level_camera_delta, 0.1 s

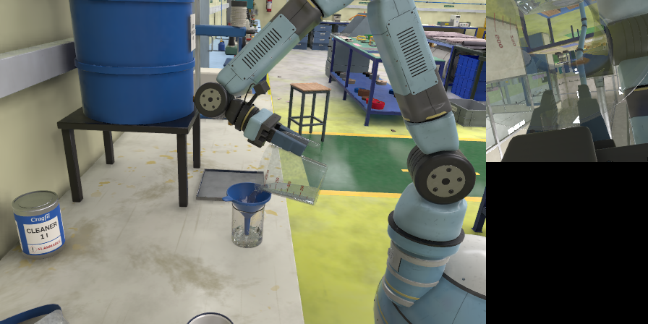R 140 306 823, 88 35 -33, 35 0 94, 26. Camera 586, 1 39 92, 100 -3 0

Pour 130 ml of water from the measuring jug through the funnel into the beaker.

R498498501499500499474
